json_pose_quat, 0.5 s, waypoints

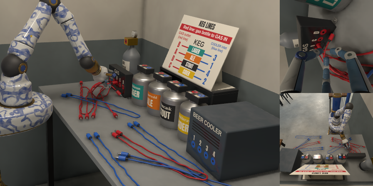R 577 138 860, 67 43 -61, -70 8 -71, 22, tips 0 -19 147, 16 10 146, -16 9 147. Base. Camera -203 -1610 1478, 46 82 -33, 88 -47 6
{"arm": {"position": [0.577, 0.138, 0.860], "rotation": [0.426, -0.668, 0.598, -0.119], "gripper": 0.022, "thumb": [0.000, -0.019, 0.147], "index": [0.016, 0.010, 0.146], "middle": [-0.016, 0.009, 0.147]}, "base": [0.000, 0.000, 0.000]}

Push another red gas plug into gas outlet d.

{"arm": {"position": [0.625, 0.170, 0.802], "rotation": [0.434, -0.685, 0.580, -0.074], "index": [0.016, 0.010, 0.147], "middle": [-0.016, 0.010, 0.147]}}
